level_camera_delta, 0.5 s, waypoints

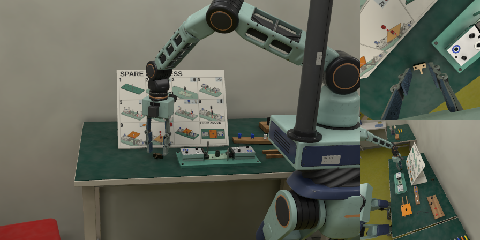R -61 608 1456, 0 100 0, 93 0 -36, 48. Base. Camera 649, 1 33 95, 100 -3 0

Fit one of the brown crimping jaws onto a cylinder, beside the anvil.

R501510499500499500460 B500500500
